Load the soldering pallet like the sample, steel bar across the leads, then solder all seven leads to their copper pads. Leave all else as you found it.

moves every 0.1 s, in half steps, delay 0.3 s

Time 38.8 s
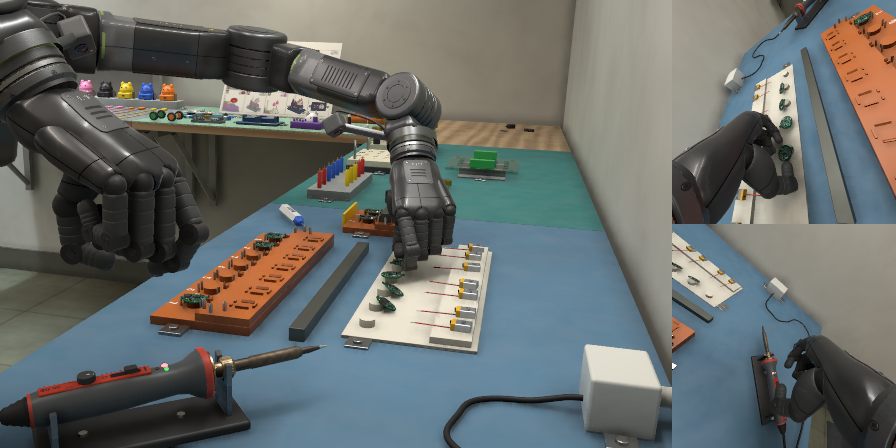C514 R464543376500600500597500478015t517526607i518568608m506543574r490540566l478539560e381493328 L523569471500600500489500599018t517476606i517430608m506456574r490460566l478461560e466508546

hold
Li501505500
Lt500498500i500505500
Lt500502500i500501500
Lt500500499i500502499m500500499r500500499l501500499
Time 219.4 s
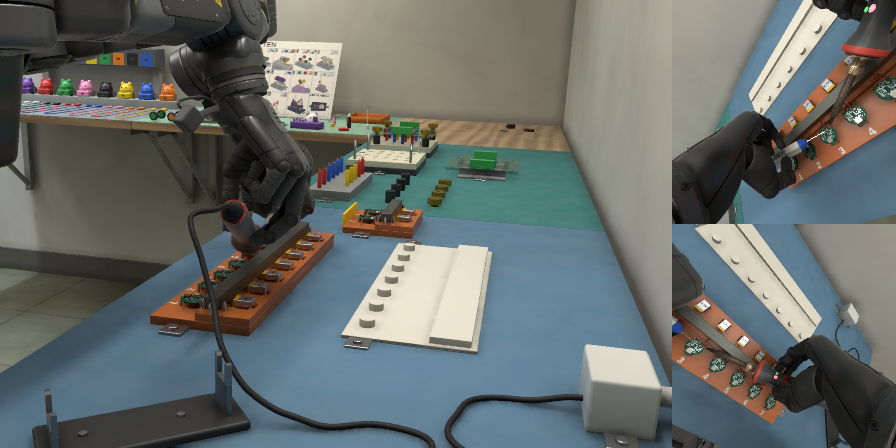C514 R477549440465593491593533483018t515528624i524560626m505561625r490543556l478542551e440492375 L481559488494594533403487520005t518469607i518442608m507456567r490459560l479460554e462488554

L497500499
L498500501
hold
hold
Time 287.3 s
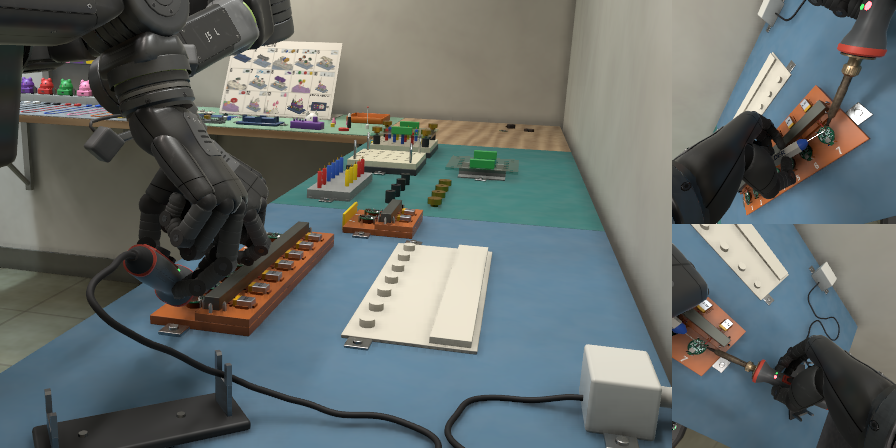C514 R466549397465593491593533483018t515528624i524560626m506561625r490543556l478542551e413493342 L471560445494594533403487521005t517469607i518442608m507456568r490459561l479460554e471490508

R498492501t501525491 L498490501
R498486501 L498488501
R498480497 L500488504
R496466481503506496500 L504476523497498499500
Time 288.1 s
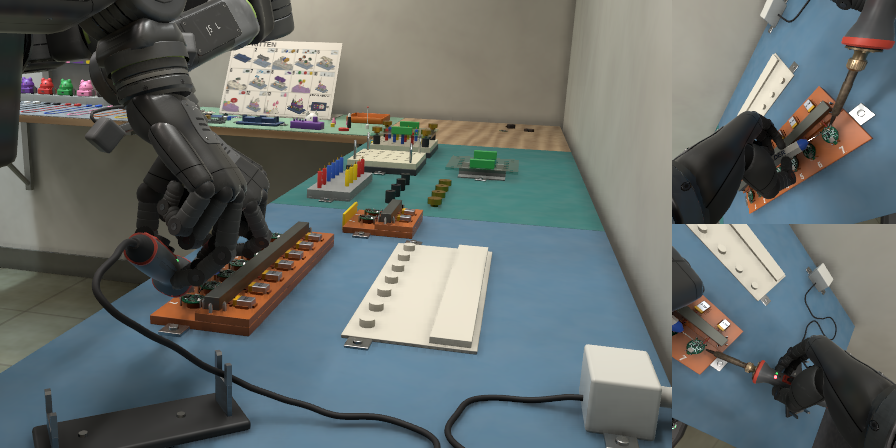C514 R466545395466594492593532482018t514528624i524560626m506561625r490543556l478542551e412491341 L471557446494594532403487520005t517469607i518442608m507456568r490459561l479460554e471488510

R497496454518546474500 L517478616485480497500
R497506458517546472500 L517484621485478497500e459506640
R496512461514546472500 L517490621484478495500e445512639
R497518463511548471500 L517496621484476495500e432518637
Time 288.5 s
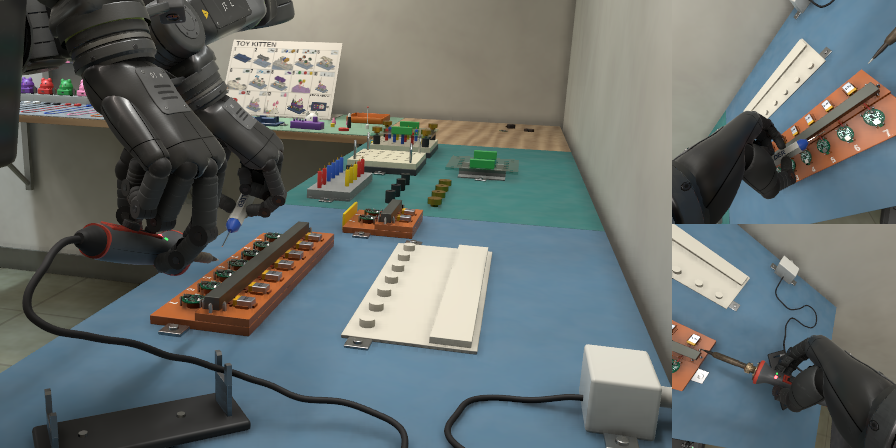C514 R466539386478597511589524461018t514528624i524560626m506562625r490543556l478542551e399492333 L474550463492597524401489512005t517469607i518442608m507456568r490459561l479460554e469484531

R497524465508548470500 L516500619485478494500e420528632
R498532464507548468500 L517504621484476493500e406534624
R498538467505546468500 L517508621484476493500e394540614
R498548476503540473500 L514516618484476493500e384542604
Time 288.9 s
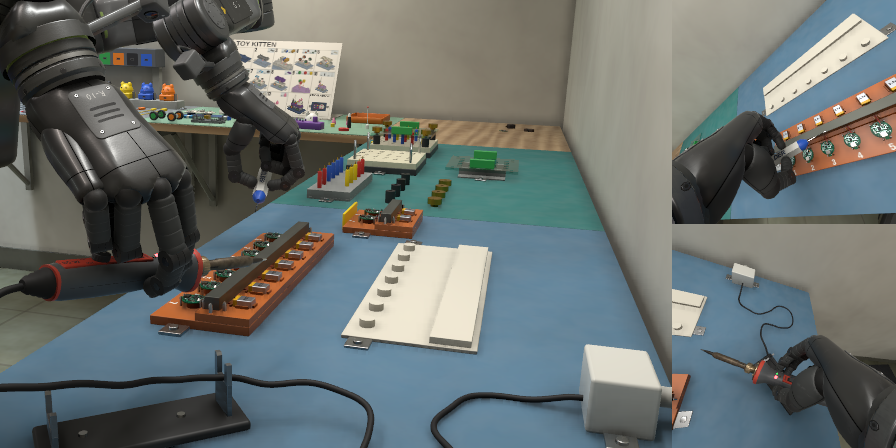C514 R467542378503597524576513436018t514528624i524560626m506562625r490543556l478542551e388497329 L477548487492599511400492498005t517469607i518442608m507456568r490459561l479460554e458486560

R499552482501530481500 L514522616484478493500e378542589
R499536489500518488500 L514532611486478492500
L513540601488480491500
L506548577491484491500
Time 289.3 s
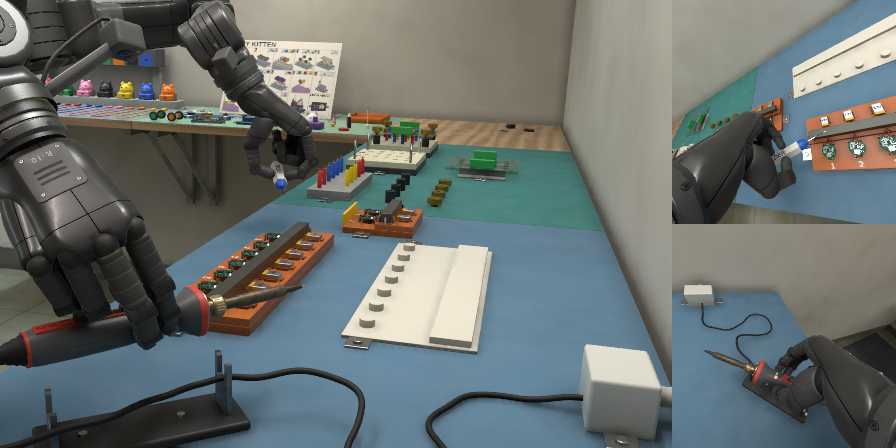C514 R468550372531592522554502416018t514528624i524560626m506562625r490543556l478542551e382502327 L481550510496600499402496482005t517469607i518442608m507456568r490459561l479460554e437494583

R500500500 L503554551494490494500
R500512500 L502556524
R499526498 L501552506
R499526498 L500536500
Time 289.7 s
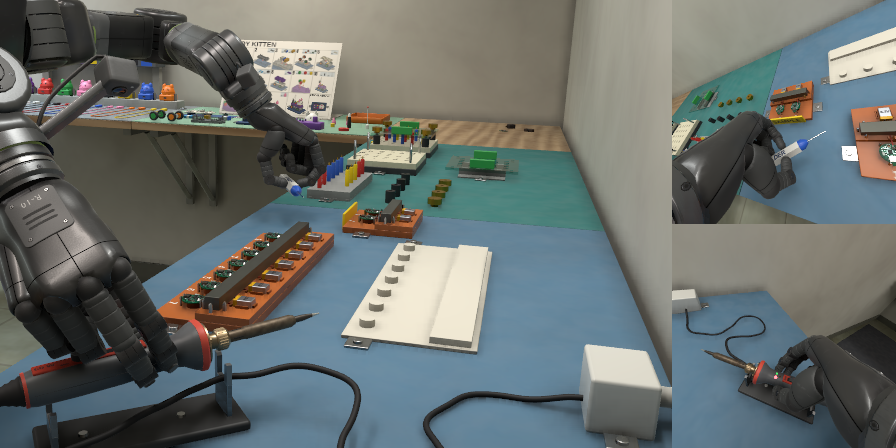C514 R468555370538590520547500412018t514528624i524560626m506562625r490543556l478542551e382504327 L484558530503599490405499469005t517469607i518442608m507456568r490459561l479460554e416501594

R499520498 L499522498
R499514498 L499508498
hold
hold
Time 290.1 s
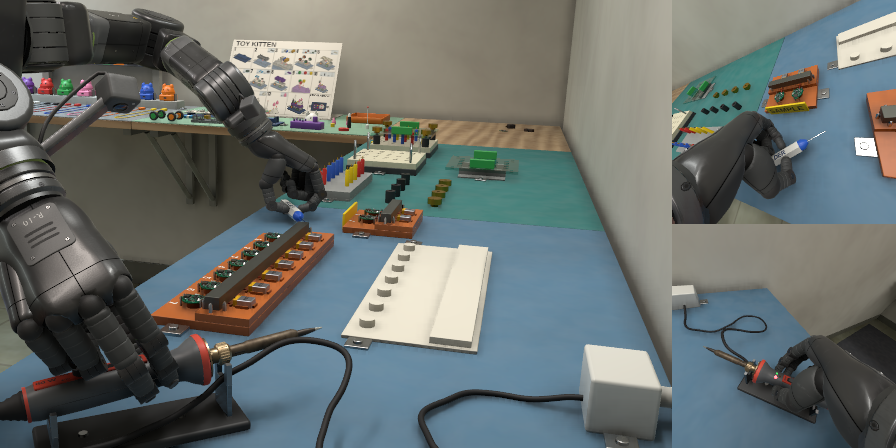C514 R468558370538590520547500412018t515528624i524560626m506561625r490543556l478542551e382506327 L484569533504599489405500468005t517469607i518442608m507456568r490459561l479460554e415503595

hold
hold
L501500497
L503500496
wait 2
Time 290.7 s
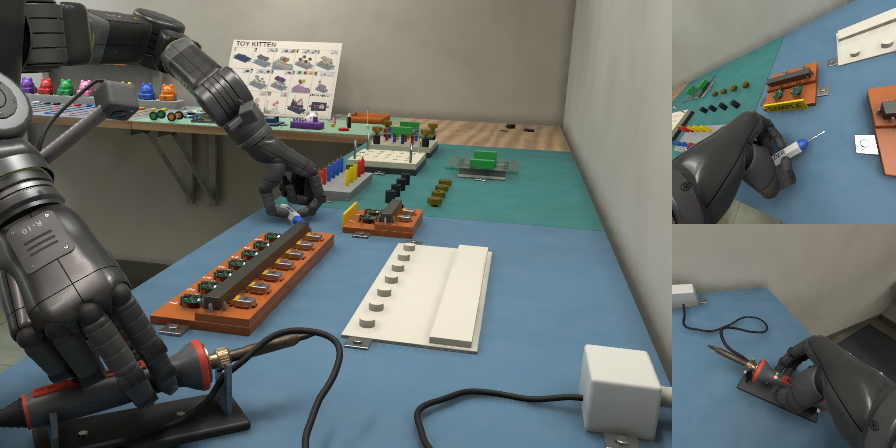C514 R468559370538590520547499412018t515527624i524560626m506560625r490543556l478542551e382506328 L484570533504599489405500468005t517469607i518442608m507456568r490459561l479460554e415503594

hold
R500478500e499486498 Li500501499
R502448499e499474498 Lt501500500i500501500
R504422500500496500500 Lt500501500i500499500
R509410500500494500500 Lt500502500i500498500
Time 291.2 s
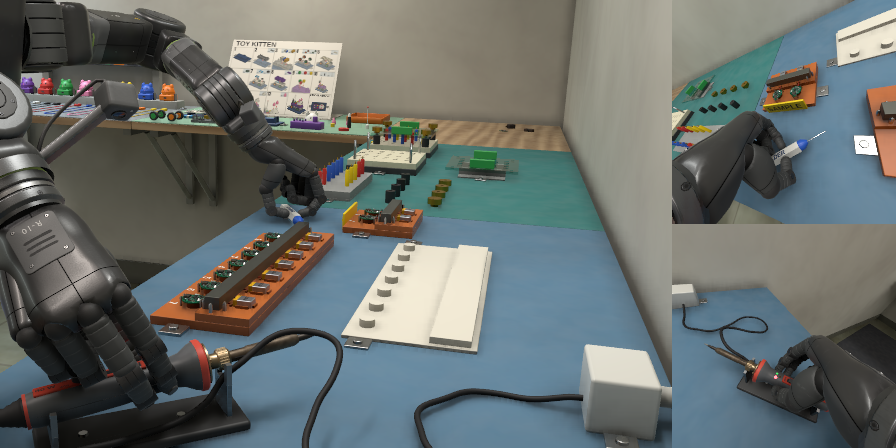C514 R468559370538590520547499412018t515527624i524560626m506560625r490543556l478542551e382506328 L484570533504599489405500468005t517469607i518442608m507456568r490459561l479460554e416503594

R517404502500490500500 Lt500503501i500497500
R528398500500488500500 L500498500t500504501i500497500
R539398501500486500500 L498488501t499508501i498490500m500500502r500500502l500500502
R549398502500486500500e534462511 L498476501t499505500m500500504
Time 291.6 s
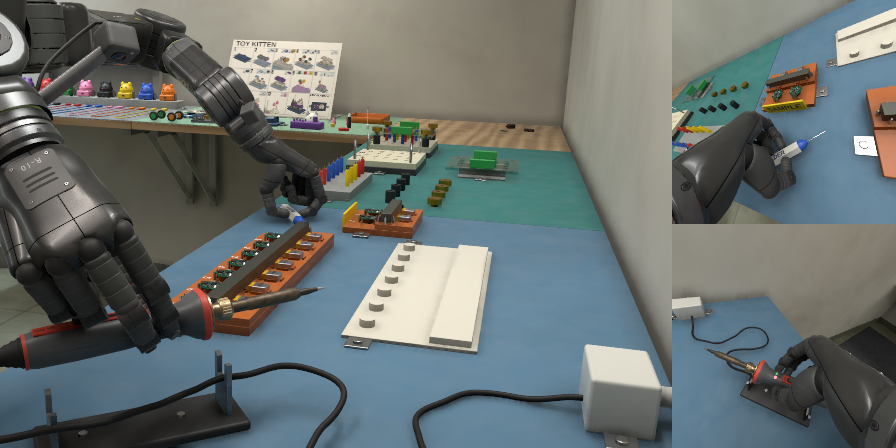C514 R469546370537590521549500413018t514527624i524560626m506561625r490543556l478542551e382501327 L485570533504599489405500468007t517470607i518441608m507456568r490459561l479460554e416503594

R555396504500488500500e546458518 L497472502t500501499m500500504r500500502
R560396505500490500500e550456520 L499470503t500499499i500498500m500500503r500500502l500500502
R563400502500492500500 L499456503m500500502r500500502
R564404492499494498500 L500436500r500500502l500500502
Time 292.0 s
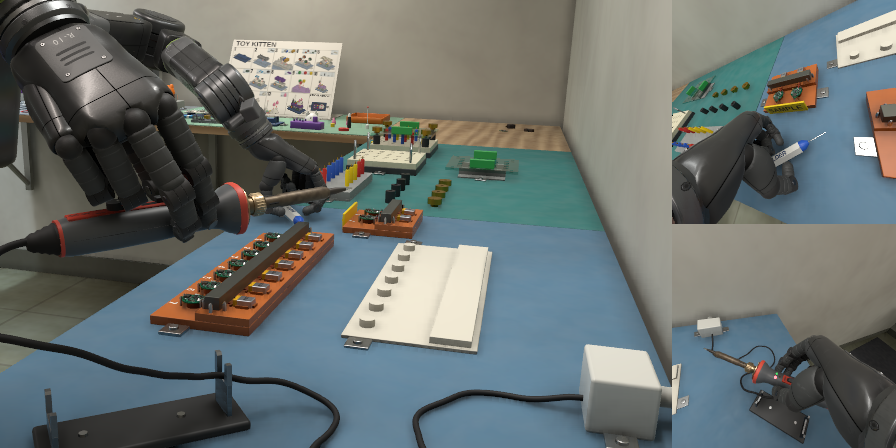C514 R476526371535591524557500418018t514527624i524560626m506561625r490543556l478542551e386495328 L484568533504599489405500468018t517477608i517432608m507456570r490459562l479460556e415503594

R557416466 L498424501
R546434440 L497428499m500500501r500501501
R525460422 L497452499r500501501l501501501
R502486418
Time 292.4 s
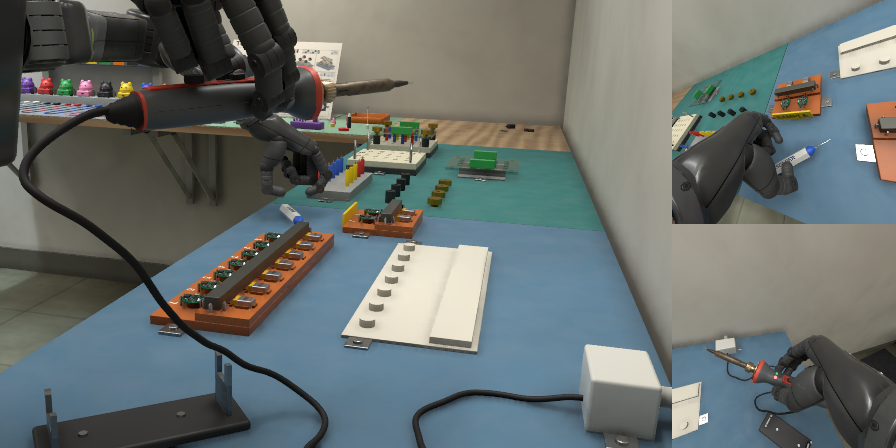C514 R489506371533591526561500421018t514528624i524560626m506561625r490543556l478542551e397487333 L485560534504599489405500468018t517476607i517430608m507456574r490459564l478460558e413502595

R482508423
R471518436e451516477
R474516462
hold
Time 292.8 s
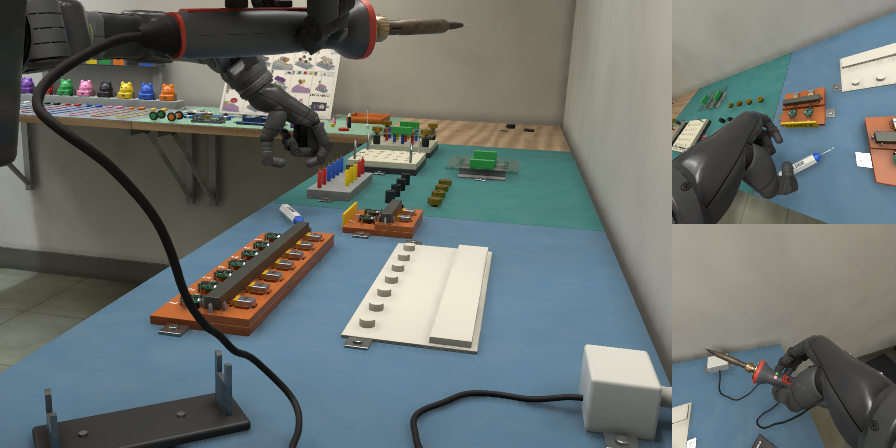C514 R496497357533591526562500421018t514528624i524560626m506561625r490543556l478542551e397485334 L484550534504599489405500468018t517476607i517430608m507456574r490460566l479461559e412501595

hold
hold
hold
hold
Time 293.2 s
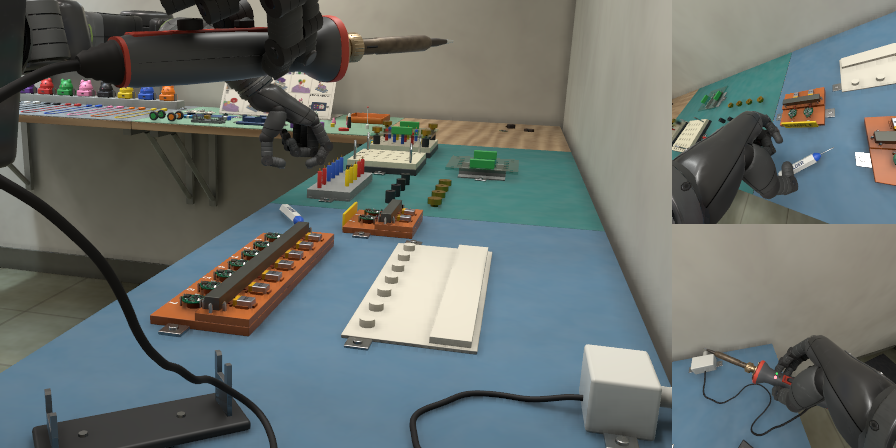C514 R491500348534590526562500421018t514528624i524560626m506561625r490543556l478542551e391487331 L484550533504599489405500468018t517476607i517430608m507456574r490460566l479461559e412502595

hold
hold
hold
L497496502
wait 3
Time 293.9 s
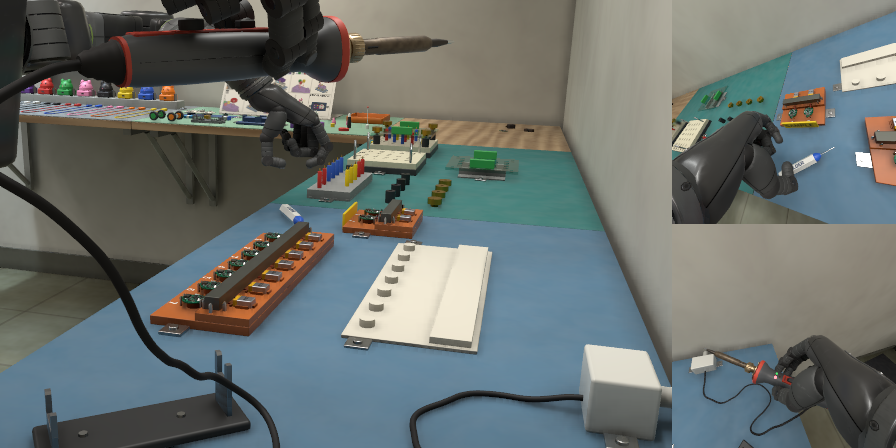C514 R492500349534591526562500421018t514528624i524560626m506561625r490543556l478542551e391487331 L484550534504599489405500468018t517476607i517430608m507456574r490460566l479461559e412502595

R487518501
R474542503500502500500
R461560504
R457564506502504499500
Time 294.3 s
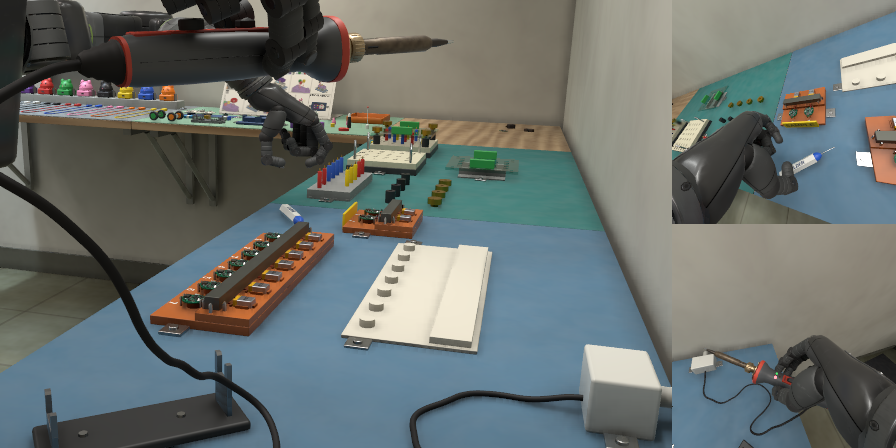C514 R492500349534591526562500421018t514528624i524560626m506561625r490543556l478542551e391487331 L484550534504599489405500468018t517476607i517430608m507456574r490460566l479461559e411502596

R451572507502504499500
R448576509500506500500
R444578511501508502500
R442578512501508502500
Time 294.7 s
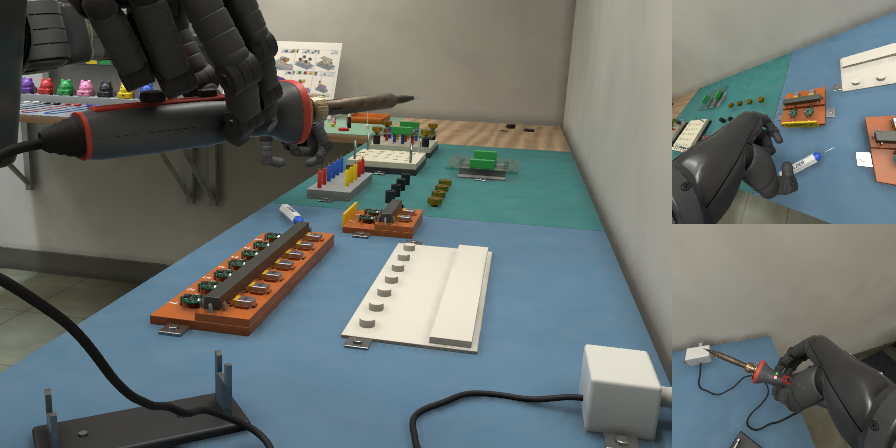C514 R485511349534590526560500420018t514528624i524560626m506561625r490543556l478542551e384492328 L484550534504599489405500468018t517476607i517430608m507456574r490460566l479461559e411502596

R441580517500510500500
R441584522500510500500
R451582532500512500500e476510498
R466574542500510500500
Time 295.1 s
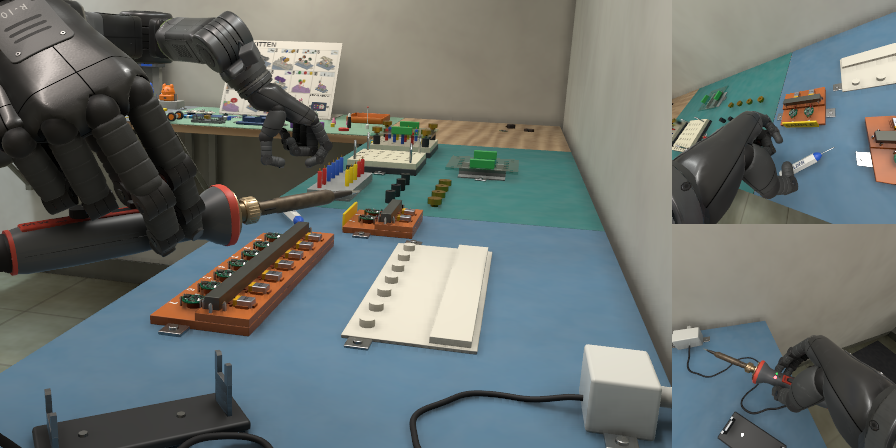C514 R475527351535590524556500417018t514528624i524560626m506561625r490543556l478542551e373498326 L484550534504599489405500468018t517476607i517430608m507456574r490460566l479461559e411502596

R490558556500508500500t501525492i499488496
R508546564501506502500
R520540560
R518536549
